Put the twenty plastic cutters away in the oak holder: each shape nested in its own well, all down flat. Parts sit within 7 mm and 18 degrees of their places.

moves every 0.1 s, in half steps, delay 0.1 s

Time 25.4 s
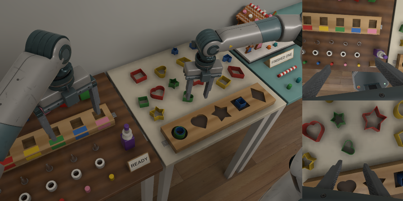C551 R549702422500600499599500513061e633627430 L449656355500600500576500565128e428607275

R557498606502508499500
R557500606502508499500
R557500606502508499500
R557500606502508499500
R557500606502508499500e514504496
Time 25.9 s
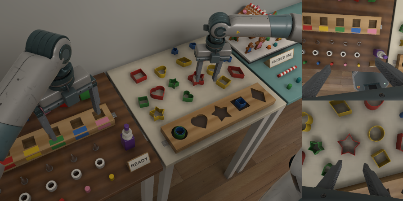C551 R561702446500600499600500507061e645631428 L449656355500600500576500565128e428607275

R555508603502506499500
R549516594503506501500
R535524568
R520528539
R509520516
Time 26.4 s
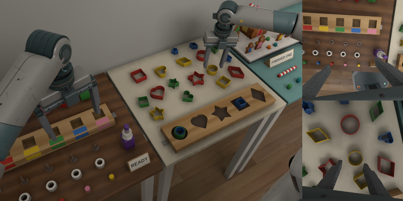C551 R572705468499600499600501502061e648633428 L449656355500600500576500565128e428607275

hold
hold
hold
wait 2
R498496496
R496496495
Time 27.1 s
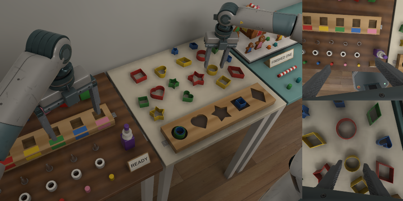C551 R573708471500600500600500502061e648634428 L449656355500600500576500565128e428607275

hold
R498496496
hold
hold
R501510497
R502522499
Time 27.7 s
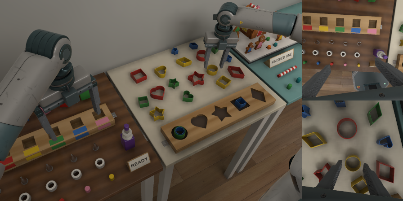C551 R573708470499600500600501502061e648634428 L449656355500600500576500565128e428607275

R502528499
R502524499
R501516497
R499508498500500500485
hold
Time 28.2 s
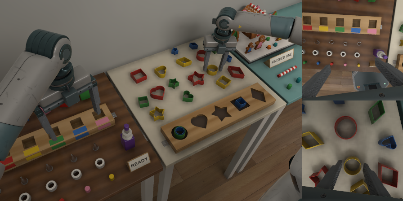C551 R573713471500600500600500502061e647636428 L449656355500600500576500565128e428607275

R498496496
hold
hold
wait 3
R501478497
R499456494
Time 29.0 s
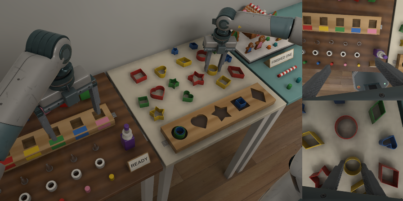C551 R573713470500600500600500502049e647636428 L449656355500600500576500565128e428607275

R489432474
R476422452e493466499
R461436423e491468500
R449458402e481472502
R444482389
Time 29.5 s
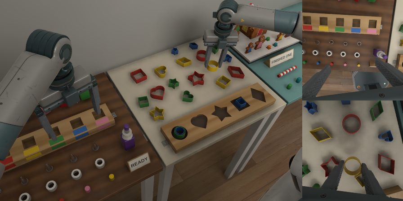C551 R570701464499600500600501502049e648631428 L449656355500600500576500565128e428607275

R444492385
R445496387
R444496385
R442498386
R442498386e443480510
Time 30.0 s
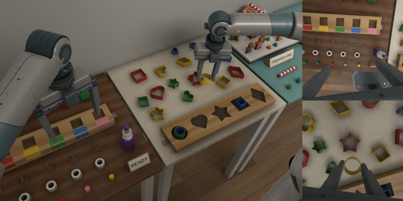C551 R557699439500600501600500502049e642628429 L449656355500600500576500565128e428607275

R442498386
R442498386
R444500385
R442498386
R443498388e407482502
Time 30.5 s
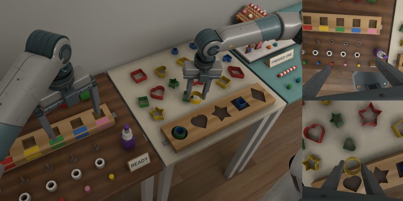C551 R545699414500600501600500502049e628624431 L449656355500600500576500565128e428607275

R443498388e403476498
R446498389
R449500396
R460500417
R474502442
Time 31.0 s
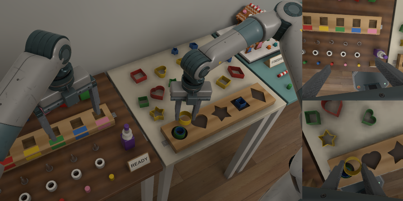C551 R532699390500600501600500502049e606619430 L448656355500600500576500565128e428607275

R486500469
hold
hold
hold
hold
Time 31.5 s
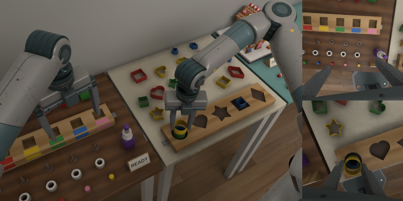C551 R528699382500600500600500502049e598619428 L448656355500600500576500565128e428607275

hold
R504500500
hold
hold
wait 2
R502506499
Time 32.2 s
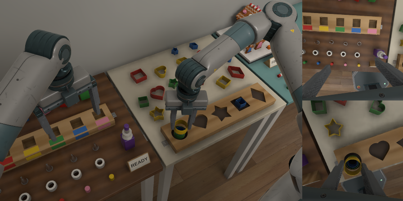C551 R529699382500600500600500502049e599619429 L448656355500600500576500565128e428607275

R502516499
R502526499
R502532499
R501532497
R501530497
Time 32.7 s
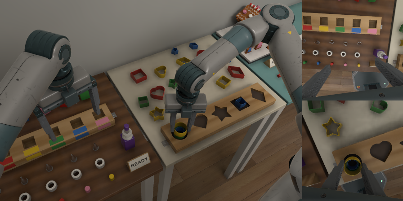C551 R529704382500600500600500502049e598622429 L448656355500600500576500565128e428607275

R501522497e497512503
R502514499e498504501
hold
hold
hold
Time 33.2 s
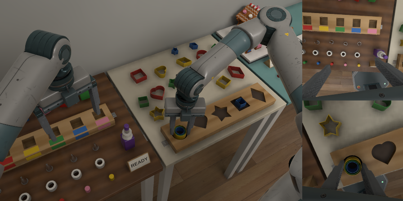C551 R529708382500600500600500502049e598624429 L448656355500600500576500565128e428607275

R501498497500500500510
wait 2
R502500499
R502496499
R500482500
R496464506
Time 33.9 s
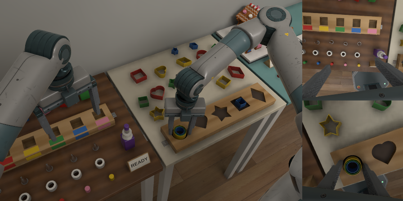C551 R529708382500600500600500502059e598624429 L448656355500600500576500565128e428607275

R475462531500496500500
R452470559500492500500
R433484581500488500500
R427492587500486500491e470508496
R426496588503484501500
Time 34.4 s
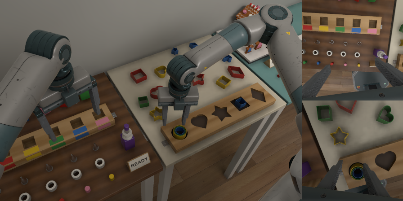C551 R522702391500600499600500506059e597622429 L448656355500600500576500565128e428607275

R426498588503482501500
R426500588503482501500
R427502587501484502500
R429510587501486502500
R436520577503488501500
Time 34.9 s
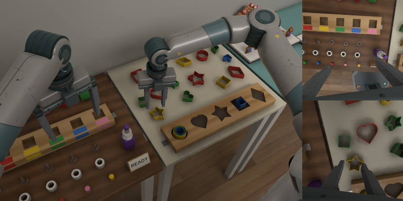C551 R505702411500600499598500518050e588625427 L448656355500600500576500565128e428607275

R453528556503492501500
R473528532
R490520516503498501500
hold
hold
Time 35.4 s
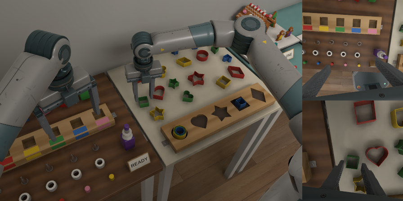C551 R495707422500600499597500524050e580631426 L448656355500600500576500565128e428607275

hold
R502512499e493506499
R502524499500498500500e493510499
R502530499
R502524499
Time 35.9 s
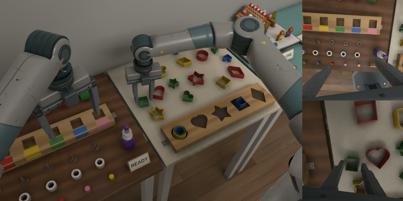C551 R495710422500600500597500525050e579631426 L448656355500600500576500565128e428607275

R502516499
R502508499501500502485
hold
R502498499
hold
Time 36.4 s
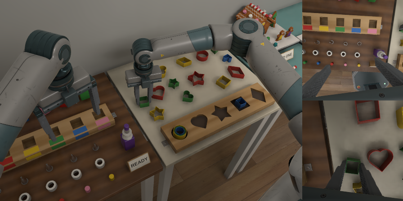C551 R495713422500600500597500525038e579633426 L448656355500600500576500565128e428607275

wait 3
R502476499
R508452499500502500500
R534428498500510500500
R567422494500522500500
R601438492500534500500
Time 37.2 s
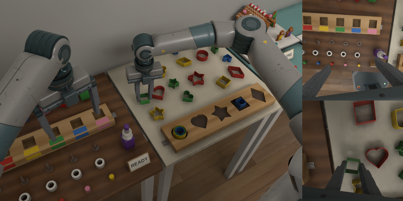C551 R496707422500600500597500523038e581630426 L448656355500600500576500565128e428607275

R626462492498544501500
R639484492497552499500e625484519
R644496492497556499500e628490512
R643498491499560498500
R642500489499562498500
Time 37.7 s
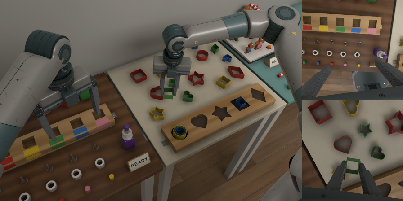C551 R522699421499600501600501490038e607623431 L449656355500600500576500565128e428607275

R640500490499564498500
R641500491497566499500
R643500491497566499500e634510477
R643500491499562498500
R642500489499558498500
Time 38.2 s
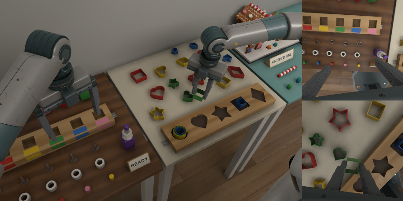C551 R553699420499600500583501444038e639625429 L449656355500600500576500565128e428607275

R640500490499556498500
R636500491499550498500
R628500493499542498500
R602502493499528498500
R572504494499516498500
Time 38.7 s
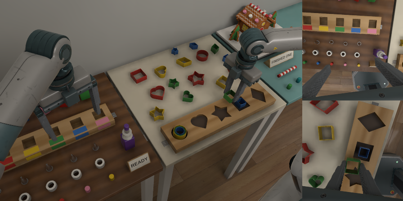C551 R584699419499600500554501416038e669632418 L449656355500600500576500565128e428607275

R538502496
hold
hold
hold
hold
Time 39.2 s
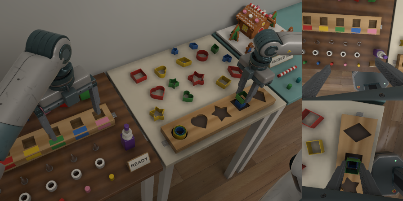C551 R593700418500600500548500412038e678636413 L449656355500600500576500565128e428607275

hold
hold
R498496496
hold
hold
R498498496
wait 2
R501506497
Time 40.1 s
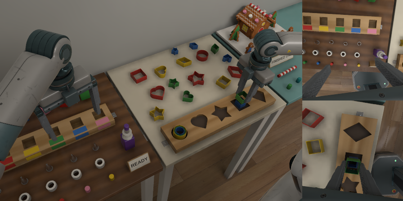C551 R593700418500600500548500412038e678636413 L449656355500600500576500565128e428607275

R500516496500498500500
R500526496
R500532496
R501532497
R501528497
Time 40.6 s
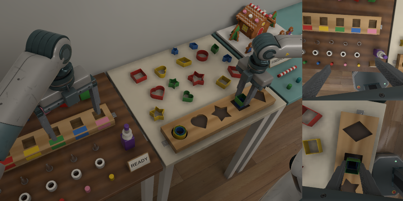C551 R593704418500600500549500413038e678637413 L449656355500600500576500565128e428607275

R501520497
R499512498
hold
hold
hold
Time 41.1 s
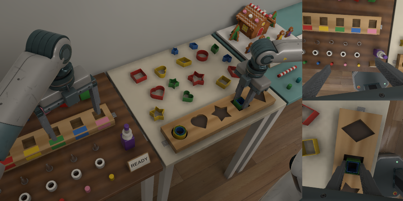C551 R593708418500600500549500413038e678638413 L449656355500600500576500565128e428607275

R501500497500500500520
hold
hold
hold
R500486500
R499468503
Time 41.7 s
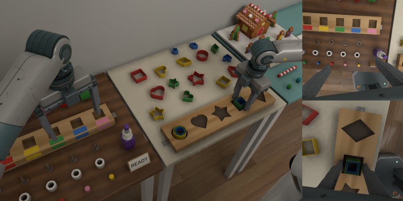C551 R593709418500600500549500413058e678638413 L449656355500600500576500565128e428607275

R492458526502494499500e488480508
R480464562502486499500e471474518
R471476596500476500500
R467488616500470500500
R466500619500468500500
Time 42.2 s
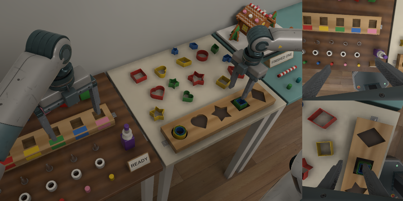C551 R589702430500600500557500418058e674635415 L449656355500600500576500565128e428607275

R468512613503470501500
R472522594503476501500
R481528561
R490526531
R496514511503498501500
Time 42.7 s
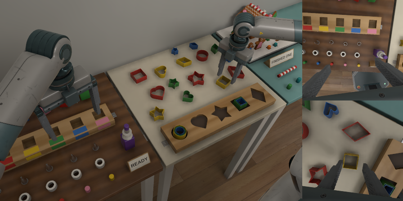C551 R583706450500600499571499429058e664634421 L449656356500600500576500565128e428607275

hold
hold
hold
R499512498e493496503
R499524498
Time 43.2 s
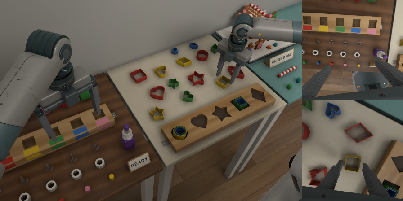C551 R583708451500600500571500430058e663634422 L449656355500600500576500565128e428607275

R499528498
R501524497
R501516497
R501508497500500500485
hold
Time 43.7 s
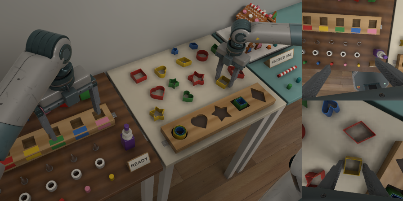C551 R583713451500600500571500430058e663635422 L449656355500600500576500565128e428607275

hold
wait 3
R501480497
R500460496
R503436483500504500500
R508424464500508500500
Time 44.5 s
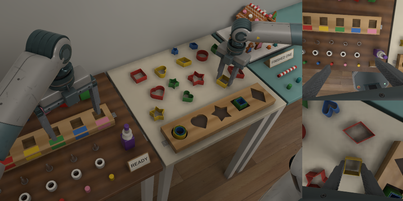C551 R583711451500600500571500430046e663635422 L449656356500600500576500565128e428607275

R517434435500516500500
R525454414500524500500
R530476401500528500500
R530490397500530500500e539502476
R528496397500528500500
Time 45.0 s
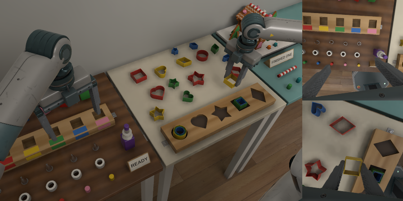C551 R587699438499600500561501421046e671634418 L449656355500600500576500565128e428607275

R526500403498524501500
R520502423
R515504445497508499500
R508502470
hold
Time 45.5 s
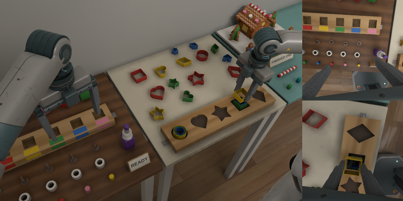C551 R593699419499600501549501413046e678635413 L449656355500600500576500565128e428607275

hold
hold
R499506498500498500500
R500516496
R500526496
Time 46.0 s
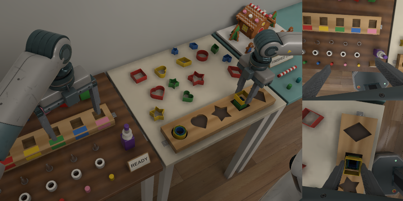C551 R593700418500600500548500413046e678636413 L449656355500600500576500565128e428607275

R500532496
R499532498
R499528498
R499520498
R499512498
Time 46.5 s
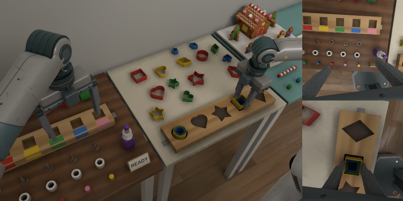C551 R593707418500600500549500413046e678637413 L449656355500600500576500565128e428607275

R501506497
hold
hold
R501500497500500500510
hold
hold
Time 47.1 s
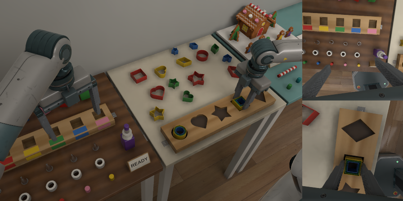C551 R593709418500600500549500413050e678638413 L449656355500600500576500565128e428607275

hold
R500486500
R499468503
R490458526
R476464563
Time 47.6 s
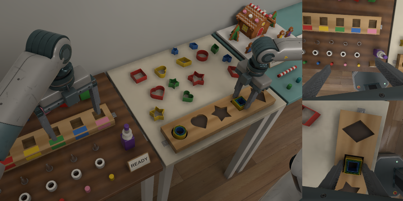C551 R593706418500600500549500413056e678638413 L449656355500600500576500565128e428607275

R463476598e452474530
R458488616e441474535
R456492621502498499513e433474537
R456496621e429480536
R456496621e424484536
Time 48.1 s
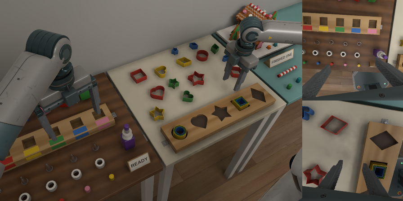C551 R585702441500600499549499413069e669633419 L449656356500600500576500565128e428607275

R456498621e420488536
R456498621e414486534
R456498623503498501500
R456498623
R456500623
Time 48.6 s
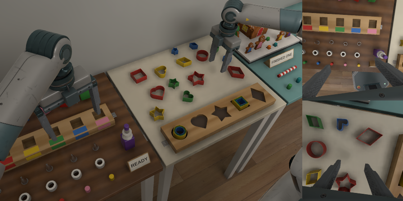C551 R575702468500600499550499413069e651630426 L449656355500600500576500565128e428607275

R457506618
R459514613
R465522593
R478528563504498498500
R491526533
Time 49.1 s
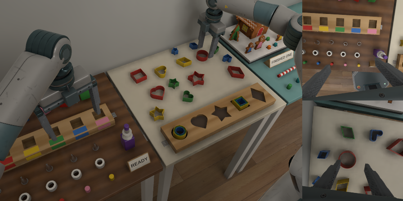C551 R566705492500600499550499414069e628632432 L449656356500600500576500565128e428607275

R497514512
hold
hold
hold
R501510497
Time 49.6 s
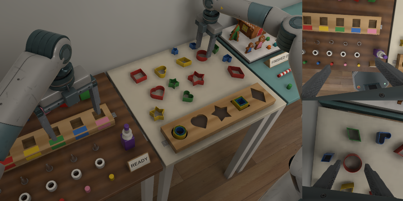C551 R565708495500600500551500414069e622634432 L449656355500600500576500565128e428607275

R504522498
R503528497
R501524497
R501516497
R499508498500500500485
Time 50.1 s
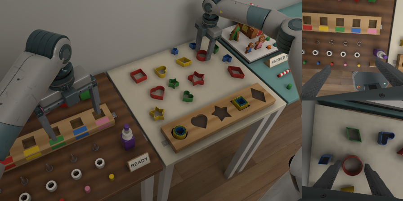C551 R565713495500600500551500414069e623636433 L449656355500600500576500565128e428607275

hold
hold
R501496497
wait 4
R500496496
hold
hold
hold
R501476497
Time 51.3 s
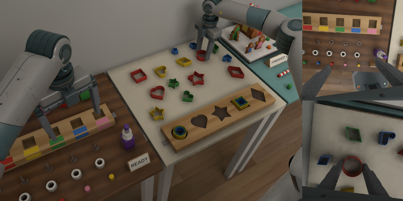C551 R565713495500600500551500414057e623637433 L449656355500600500576500565128e428607275

R499452492
R491428469e510458493
R481422438
R471436406
R464460385
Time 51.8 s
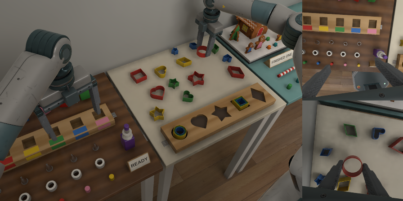C551 R563702489500600500551500414057e626630432 L449656355500600500576500565128e428607275

R460482373
R459492369
R458498368
R458498368
R458500368e493488499
